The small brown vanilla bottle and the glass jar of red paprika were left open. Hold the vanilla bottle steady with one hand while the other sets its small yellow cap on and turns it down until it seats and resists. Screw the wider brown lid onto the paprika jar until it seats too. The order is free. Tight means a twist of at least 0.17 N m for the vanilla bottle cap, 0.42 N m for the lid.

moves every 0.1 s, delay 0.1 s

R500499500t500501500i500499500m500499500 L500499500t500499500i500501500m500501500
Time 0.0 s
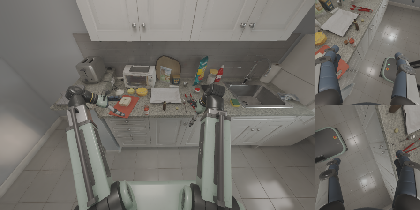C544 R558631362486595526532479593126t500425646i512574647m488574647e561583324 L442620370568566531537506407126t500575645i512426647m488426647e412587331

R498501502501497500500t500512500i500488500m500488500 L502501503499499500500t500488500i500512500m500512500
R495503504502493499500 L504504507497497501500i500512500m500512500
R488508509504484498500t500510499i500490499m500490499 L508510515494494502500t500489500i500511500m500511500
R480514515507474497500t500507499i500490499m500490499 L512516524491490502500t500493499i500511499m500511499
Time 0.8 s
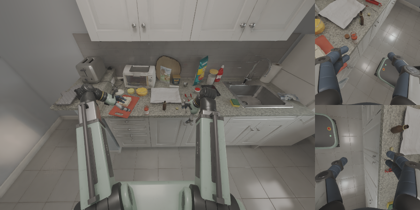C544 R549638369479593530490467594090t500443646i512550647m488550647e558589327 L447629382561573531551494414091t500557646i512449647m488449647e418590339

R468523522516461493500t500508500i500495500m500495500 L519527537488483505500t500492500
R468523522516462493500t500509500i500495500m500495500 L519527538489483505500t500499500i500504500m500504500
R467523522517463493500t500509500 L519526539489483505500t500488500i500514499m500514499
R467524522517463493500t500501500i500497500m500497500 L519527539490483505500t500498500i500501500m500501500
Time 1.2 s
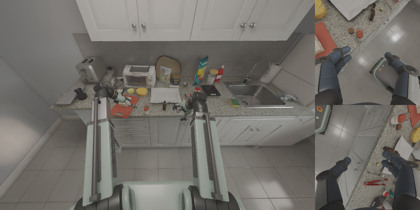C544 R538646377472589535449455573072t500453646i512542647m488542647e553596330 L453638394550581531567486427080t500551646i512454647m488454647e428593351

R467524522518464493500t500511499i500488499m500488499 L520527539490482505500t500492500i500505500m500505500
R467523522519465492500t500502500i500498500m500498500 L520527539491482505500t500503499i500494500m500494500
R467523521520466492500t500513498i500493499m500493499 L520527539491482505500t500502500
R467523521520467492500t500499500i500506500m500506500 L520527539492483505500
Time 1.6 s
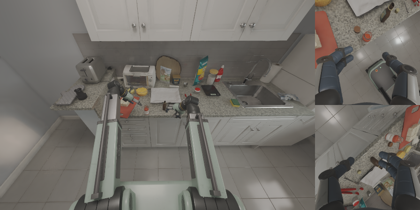C544 R526654384464584540422449536058t500460645i512535646m488535646e548605335 L459647407540587530581482444072t500545646i512457646m488457646e438597363

R468524521520468492500 L520528539493483505500
R467524521521469491500 L520528538493482506500
R467524521522470491500 L519528537494482506500
R467524520522471491500 L518527536494482506500
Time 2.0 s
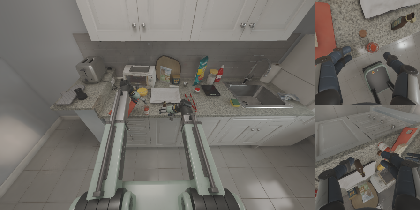C544 R515662391456578544411454493063t500460645i512540646m488540646e543613339 L465657420528592528592483463077t500547646i512454646m488454646e448603376

R467524520522472491500 L517528533495482505500
R467524520522473490500 L516528531495481505500
R466523520522474490500 L515528527495481506500
R467523520523475490500 L512528524496481506500
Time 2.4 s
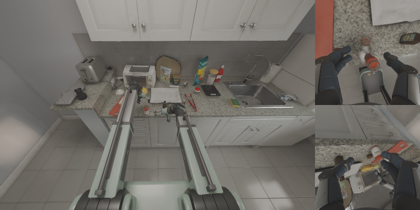C544 R504670398449572547416470455064t500459645i512540646m488540646e537623344 L471667431517595527598487484077t500547646i512454646m488454646e459609388

R468522519522477491500 L510526519497483506500
R472520517519480492500 L507524513497484505500
R478516513515485493500 L505518508498487504500
R485511509511489495500 L502513504499491503500
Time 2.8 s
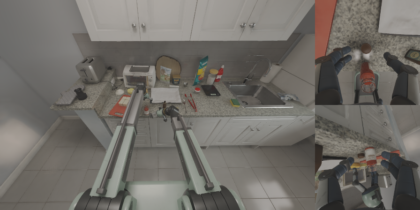C544 R494677405444566550428492431064t500459645i512540646m488540646e531632349 L473676437505597525600493504077t500547646i512454646m488454646e468616396

R491506505507494497500 L502507501500495502500
hold
R498500501 L500500499500499500500
hold
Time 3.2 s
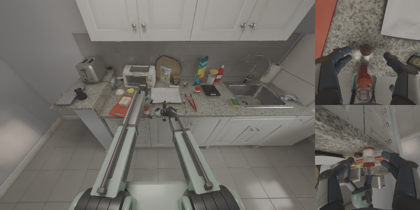C544 R491680407443564551434500425064t500459645i512540646m488540646e529635351 L474678438502597524599495511077t500547646i512454646m488454646e471619398

hold
L500499500
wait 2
R500498499
L500498500
R500498499500499500500
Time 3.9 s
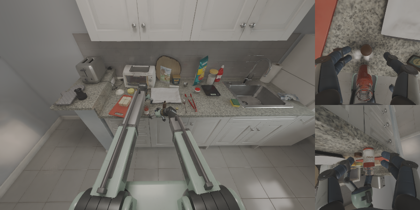C544 R490680407443564551433500425064t500459645i512540646m488540646e529636351 L474678438502597524599495511077t500547646i512454646m488454646e471619398

hold
hold
hold
R498501502 L500502499t500495499i500505500m500505500
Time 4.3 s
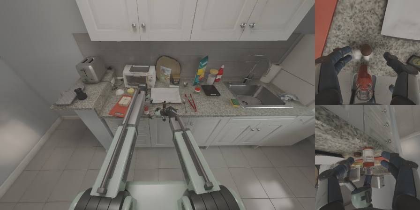C544 R490679407442564550434500425064t500459645i512540646m488540646e529635351 L474678438502597524599495511077t500547646i512454646m488454646e471618398

R494503505 L500506499
R489505509 L501512499t500496500i500505500m500505500
R484507513 L501517499t500495500i500505500m500505500
R482507515 L501521500t500495500i500505500m500505500
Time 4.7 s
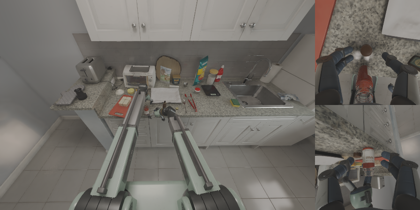C544 R488681409442564550434500425064t500459645i512540646m488540646e528636353 L474681438502597524599495511067t500543645i512459646m488459646e471620398

R480506517 L500522500t500495500i500505500m500505500
R479505517 L500519501t500495500i500505500m500505500
R480504517 L500516501t500495500i500505500m500505500
R482504515 L500511501499500500500t500495500i500505500m500505500
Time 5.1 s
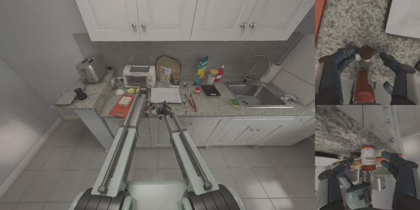C544 R482683414442564550434500425064t500459645i512540646m488540646e522638359 L474688438502597524599495511056t500537645i512464646m488464646e471626398

R485503513 L500507500t500495500i500505500m500505500
R489501509 L500503500t500495500i500505500m500505500
R493500506 Lt500495500i500505500m500505500
Lt500495500i500505500
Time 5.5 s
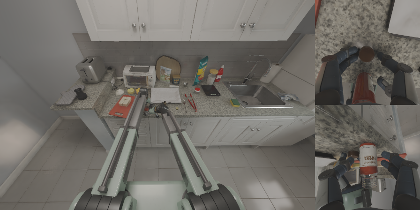C544 R477684418442564550434500425064t500459645i512540646m488540646e518640363 L474690438502597523599495511045t500531645i512470646m488469646e471629399

Lt500495500i500505500m500505500
Lt500495500i500505500
Lt500495500i500504500m500505500
R500499500 Lt500501500i500499500
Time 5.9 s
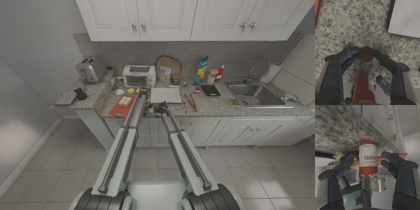C544 R476684419442564550434500425064t500459645i512540646m488540646e517640364 L474690438502597523599496511035t500526645i512474647m488472646e471629399

Lt500499500i500501500m500499500
Rt500505500i500495500m500495500 L500496500500498500500t500495499i500505499m500502500
L500489500500495499500t500489497i500509498m500505499
Rt500505500 L499474499500489499500t500487496i500510497m500509498
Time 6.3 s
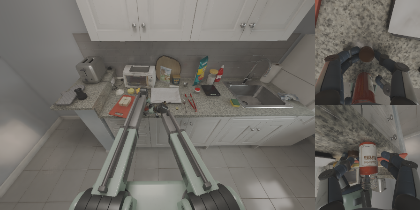C544 R476684419442564550434500425060t500461645i512538646m488538646e517640364 L474690438502597523599496512034t500525646i512475647m488473646e471629399

Rt500505500i500495500m500495500 L496455497499481499500t500489496
Rt500505500i500495500m500495500 L495442493499474499500t500492498i500508498m500506499
Rt500505500 L495438488498470499500
Rt500505500i500496500m500496500 L497444482499468499500
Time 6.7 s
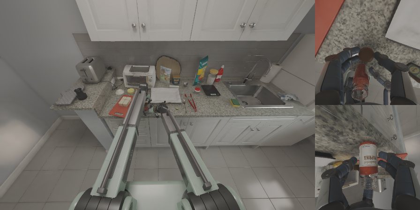C544 R476684419442564550434500425048t500467645i512533646m488533646e517640364 L473676437498597522594494533032t500523645i512475646m488474646e472618399

Rt500505500i500495500m500495500 L500453475499467500500i500508498m500506498
Rt500505500 L504466470499467501500t500490497i500509498m500507498
Rt500505500i500496500m500496500 L509480467499467502500t500489497i500510498m500508498
Rt500499500i500496500m500501500 L510492469500469502500t500488496
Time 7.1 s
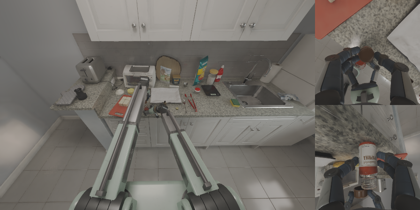C544 R476684419442564550434500425039t500472646i512528646m488529646e517640364 L473661429490598519576495565032t500524645i512475646m488475646e475605393

Rt500504499i500497500m500497500 L510502474501472502500m500508498
Rt500509498i500494499m500494499 L507506482501477501500
Rt500514496i500492498m500491498 L504507490501484501500t500490497m500507498
Rt500512496 L502505495500490501500t500492498i500508498m500506499
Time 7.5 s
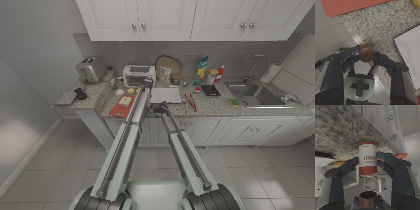C544 R476684419442564550434500425037t500473646i512528647m488528647e517640364 L475662421483597516552495585031t500523645i512475647m488474646e481604387

Rt500513497i500490498m500490498
Rt500512497
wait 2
L500501500
L500502500
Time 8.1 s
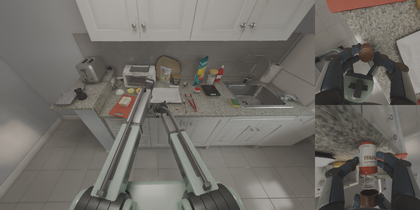C544 R476684419442564550434500425036t500474645i512527647m488528647e517640364 L476663420481597515547496588032t500524645i512475647m488474646e483605386

L500504500
L499506500
L499507499
L500508499
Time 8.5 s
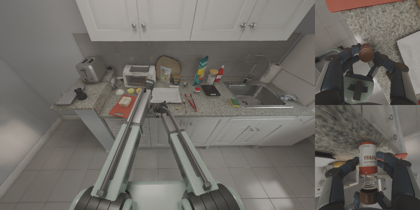C544 R476684419442564550434500425036t500474645i512527647m488528647e517640364 L476664420481597515547496588032t500524645i512475647m488474646e483606387

hold
hold
L500500500
hold
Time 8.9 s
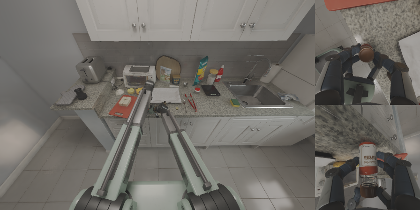C544 R476684419442564550434500425036t500474645i512527647m488528647e517640364 L476666420481597515547496588032t500524645i512475647m488474646e483608386

hold
L500502500
L500504499
L500505499
L500505499501501500500
L500503500501509500500
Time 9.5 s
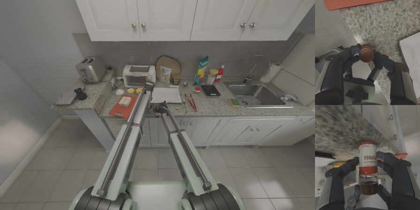C544 R476684419442564550434500425036t500474645i512527647m488528647e517640364 L475668420481597514547496588032t500524645i512475647m488475646e482609386

L500501499500520500500m500505499
L500501499500538500500t500491497i500509498m500506499
L500501498500554500500t500489496i500510497m500507498
L499501498500564500500t500488496i500511497m500508498
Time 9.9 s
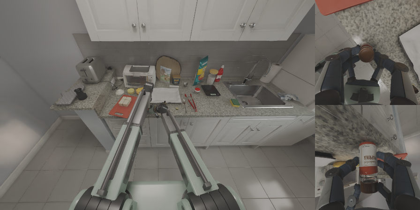C544 R476684419442564551434500425036t500474645i512527647m488528647e517640364 L475668420484597518563496578032t500524645i512475647m488475646e481610384

L499501498500566500500
L499501499500556500500
L499501499500541499500
L500501500500524499500
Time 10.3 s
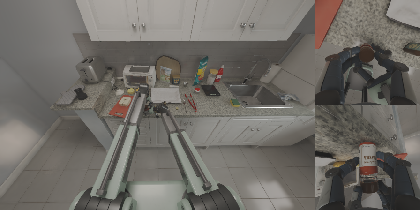C544 R476684419442564551434500425036t500474645i512527647m488528647e517640364 L476669419499597523598496519031t500523645i512476647m488475646e473610380

hold
hold
hold
hold
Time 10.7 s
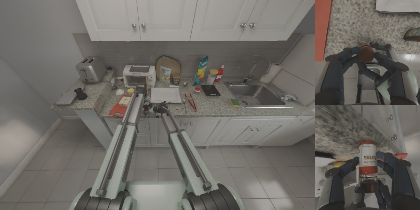C544 R476684419442564551434500425036t500474645i512527647m488528647e517640364 L476669419505597523600496499031t500523645i512476647m488475646e470610381

L500500500497500500500t500490497i500509498m500507499
L501500500493500501500t500496499i500504499m500503500
L501500502487501503500t500501500i500499500m500499500
L501501502483501504500t500503500i500497500m500497500
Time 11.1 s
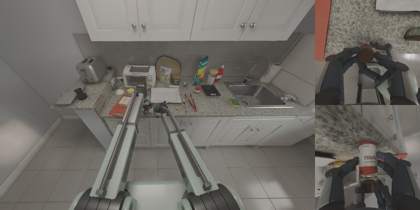C544 R476684419442564551434500425036t500474645i512527647m488528647e517640364 L475668419504598520600496499032t500524645i512475647m488475646e471610382

L501501502484501504500t500505500i500496500m500495500
L501500501487500502500t500509500i500493500m500492500
L500499501492500501500t500507500m500495500
L500498500t500504500i500497500m500498500
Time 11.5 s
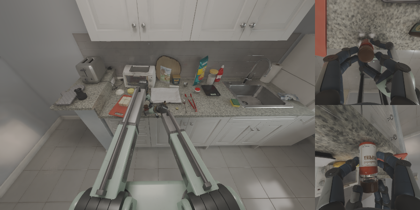C544 R476684419442564550434500425036t500474645i512527647m488528647e517640364 L476669419500600503600500498042t500529645i512471647m488470646e473609393

hold
hold
hold
Rt500516495i500488497m500487497 Lt500495500i500505500m500504500
Rt500525490i500480494m500480494
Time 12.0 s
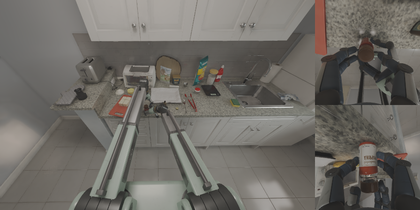C544 R476684419442564550434500425036t500474645i512527647m488528647e517640364 L476669419500600500600500498048t500533645i512468647m488468646e473609395

Rt500530487i500476492m500476492 Lt500495500i500505500m500504500
Lt500495500i500505500m500504500
Rm500475492 Lt500495500i500505500m500504500
Lt500495500i500505500m500504500
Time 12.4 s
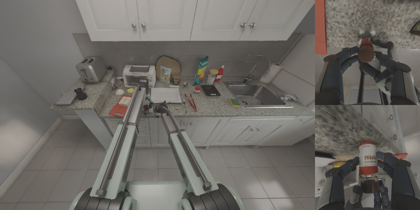C544 R476684419442564550434500425035t500475645i512527647m488528647e517640364 L476669419500600500600500498038t500527645i512473647m488472646e473609395

Lt500498500i500501500m500504500
Lt500490497i500508498m500507499
Lt500479491i500517494m500515495
Lt500471486i500524491m500522492
hold
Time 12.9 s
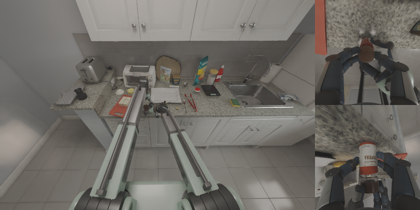C544 R476684419442564550434500425035t500475645i512527647m488527647e517640364 L476669420500600500600500498031t500523645i512476647m488475646e473609395

Lt500472487i500524491m500522492
hold
L500499500
L500500500500501500500
L500501499500508500500
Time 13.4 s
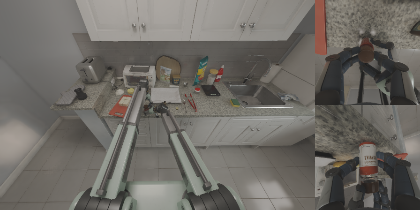C544 R476684419442564551434500425035t500475645i512527647m488528647e517640364 L476669420500600500600500498029t500522644i512476646m488475646e473609395

L500501499500519500500
L500500499500537500500
L500501499500554500500
L500501499500565500500
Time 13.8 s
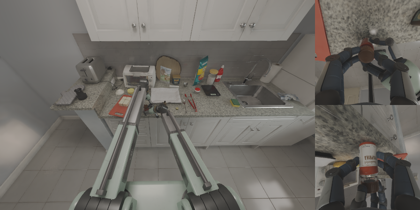C544 R476684419442564551434500425035t500475645i512527647m488528647e517640364 L475669420500600500596500473029t500522644i512476646m488475646e473609395

L500500498500570500500
L499500499500572500500
L499500499500572500500
L499500499500572500500
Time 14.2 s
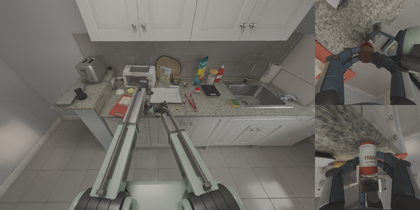C544 R476684419442564550434500425035t500475645i512527647m488527647e517640364 L475669419500600500549500413029t500522644i512476646m488475646e473609394

L499500499500572500500
L499500500499573500500
L499500500499573500500
L499500501499573500500
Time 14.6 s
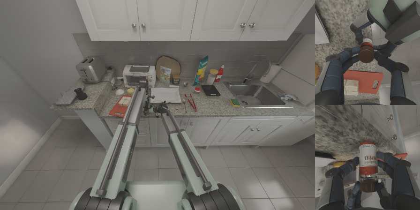C544 R476684419442564550434500425035t500475645i512527647m488527647e517640364 L475670419500600500470500405029t500522644i512476646m488475646e473609394

L499500501500573500500
L500500501500572500500
L500500501500572500500
L501500501500572500500
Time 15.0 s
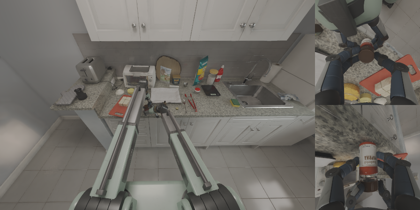C544 R476684419442564550434500425035t500475645i512527647m488527647e517640364 L475670419500600500409500457029t500522644i512477646m488475646e472610394

L501500501500572500500
L501500501500566500500
L501500501500557500500
L501500501500543500500
